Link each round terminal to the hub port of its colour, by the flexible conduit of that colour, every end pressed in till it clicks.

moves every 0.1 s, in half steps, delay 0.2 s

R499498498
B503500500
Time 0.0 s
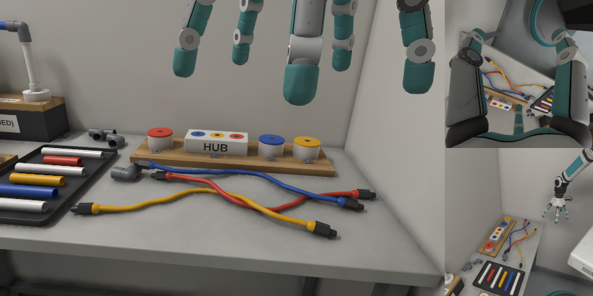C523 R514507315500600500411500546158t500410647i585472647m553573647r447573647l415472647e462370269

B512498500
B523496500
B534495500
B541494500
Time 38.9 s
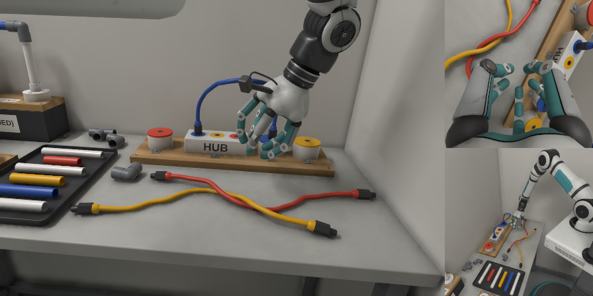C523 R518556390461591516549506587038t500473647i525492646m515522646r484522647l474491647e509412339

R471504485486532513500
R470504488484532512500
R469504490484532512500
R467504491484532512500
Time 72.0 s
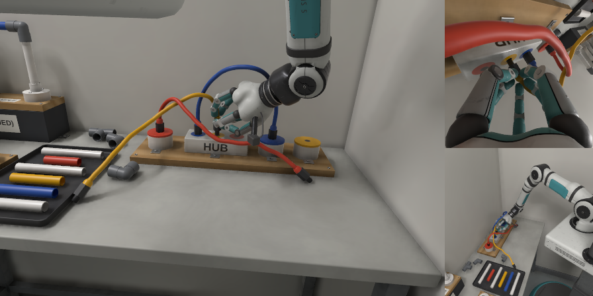C523 R500554426436554554461416538019t500484646i515495646m510516647r490516647l485495646e510433349

R499498498
R501488497m477491487r525487483
R501486497
R499486498
Rr526490484
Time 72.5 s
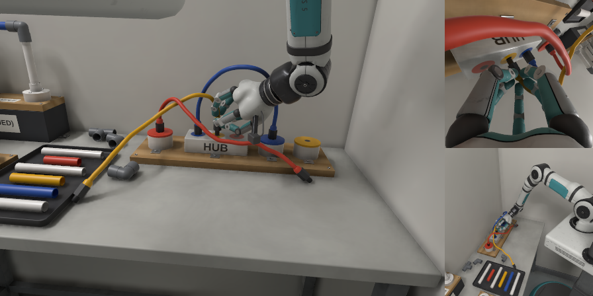C523 R500553426436554554461416538017t500484647i515495646m510513646r490513646l485495646e510431348

R499494498m476494489
hold
Rm476495489
hold
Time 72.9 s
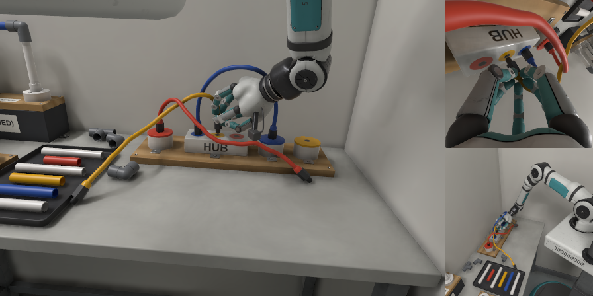C523 R500551426436555554461416539016t500483647i515495646m510512646r490512646l485495646e509430348

Rm477496489r527492484
Rt500502499
Rm477497489
hold
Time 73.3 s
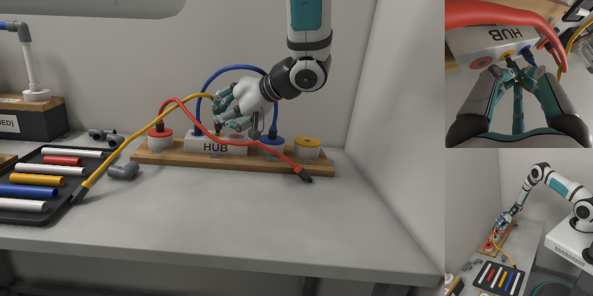C523 R500551426436555554461416538016t500483647i515495646m509511646r490512646l485495646e509430348

hold
R498500496r528493484
R496502497t500502499m477498489
R496504497
R498506496m477498490r528493485
R498508496t500502500r528493485
R499508498m476498490
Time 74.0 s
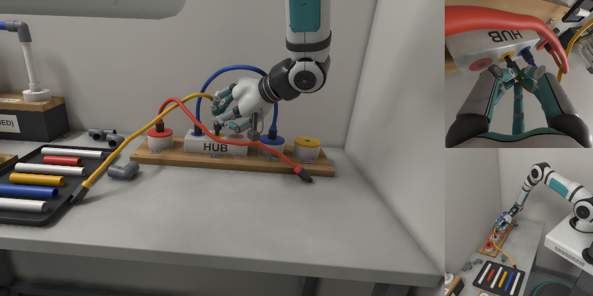C523 R499552426436555554461416538016t500484647i515495646m510512646r490512646l485495646e509430348

R499508498501502497500r528493484
R496508497m476497489
R496506497501500497500
R496506497
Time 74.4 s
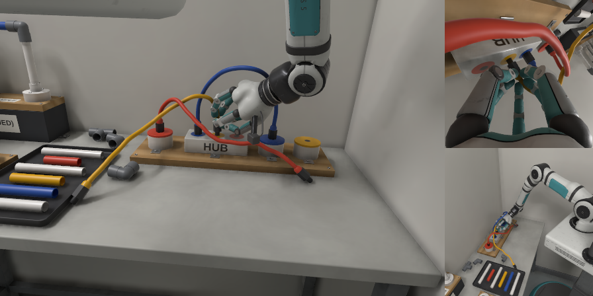C523 R500554425437555554460417538016t500485647i515495646m510513647r490514647l485495646e510432348

R496506497502500499500
Rt500499500r527491483
Rm475495488r527490483
Rt500498500
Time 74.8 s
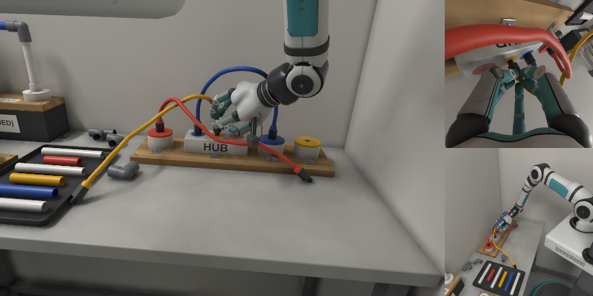C523 R499554425437555555459417537017t500486646i515495646m510515647r491515647l485495646e509432349

R497504499497500499500t500498501
R499502498491500491500t500498501m475494488r527489482
R498500496483500484500
R496500495478500477500m475494487
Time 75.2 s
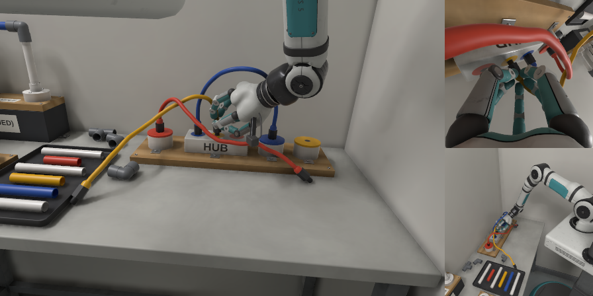C523 R499555425438556555459417538018t500484646i515495646m510515647r491515647l485495646e509432349

R496498497476500474500
R496500497474500473500m475494487r526489482
R496502495474500473500r526489482
R496504495474500473500
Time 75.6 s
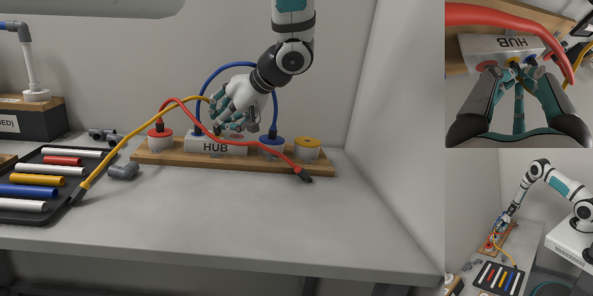C523 R499554425449573545446431549018t500484647i515495646m510514647r491514647l485495646e504424349

R496506495473500471500m475494488
R496508497473500471500r526489482
R496512497473500471500r526488483
R498514496476500474500
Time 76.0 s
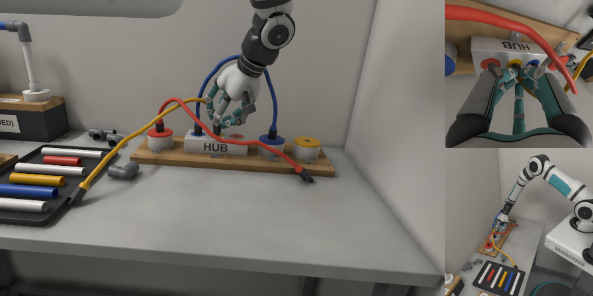C523 R499554425464588531434453559017t500484647i515495646m509514646r491514646l485495646e496417351

R497516495481500478500m476494488
R498524490488498488500
R499530489493496494500m476494489
R501534488495494498500
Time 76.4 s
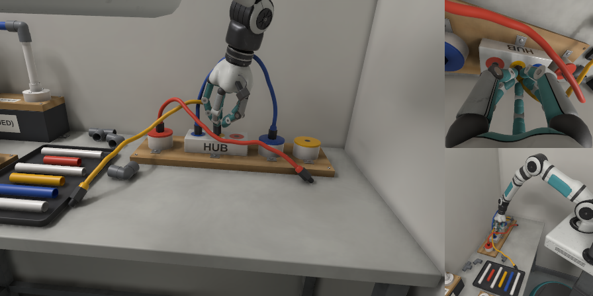C523 R499554425479596519428472563016t500484647i515495646m509513645r491513646l485495646e489415353

R499532489495490498500
R498534487495488498500m476496490r526490485
R498534487495488498500m476496491
hold
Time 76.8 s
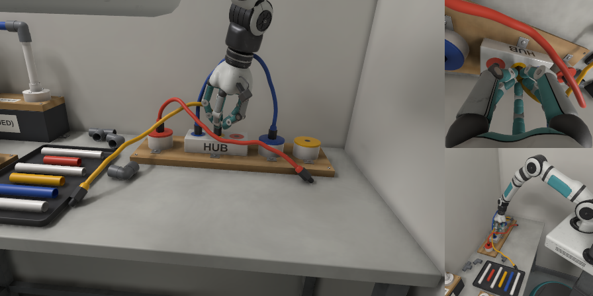C523 R499555425479596518424472559015t500484647i515495646m509512645r490512645l485495646e489417353

R498534487r527490486
Rm477496492
Rm477497492r527491486
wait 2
R499524494t500498500i502500500m479499492r526493487l498499500
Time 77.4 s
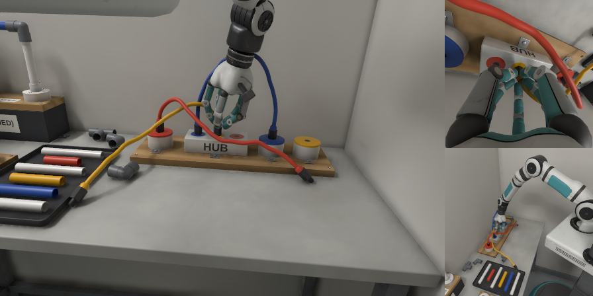C523 R499555425478596518422472556016t500484647i515495646m509512646r490512646l485495646e490417354

R500514496t500495500i506498500m481503493r524497488l494498500
R499510498t500491500i509497500m484507494r521501489l491497500
R498506496t500491500i509497500m486511495r519504490l491497500
R498504496m487512496r517505491
R498502496m487512497r516505492
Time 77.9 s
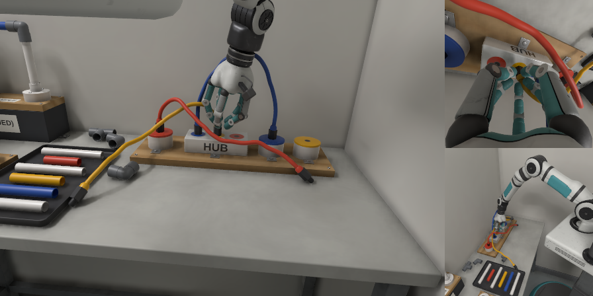C523 R500555425478596516422473556020t500479647i520493646m510513645r491513645l480493646e490417353

R499498494m487511498r515504493
R505494491m488511499r515504495
R516494483m489510500r514503496
R528492476m490508500
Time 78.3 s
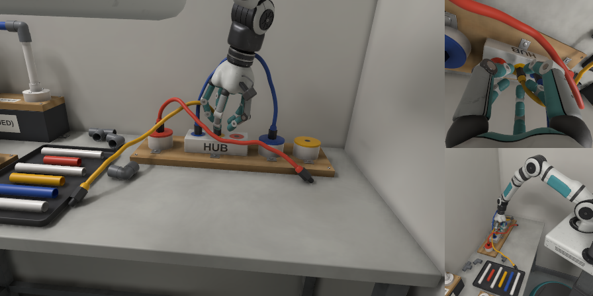C523 R500555425479597515422474557032t500473647i526492646m511519643r490519643l474491646e490417353

R540494468m491505499r513498495
R544498462m491501499r512494495
R540504448m492495497r512488493
R530508437m494491497r506489495
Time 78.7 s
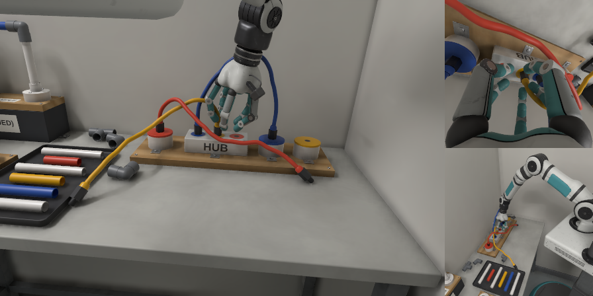C523 R505554421479597515422474556048t500473647i526492646m512532648r489532647l474491646e492415351

R521514437m504493499r493499502
R517518439m506494500r490502504
R516520440r491503504
R517520441m505496500r492500502
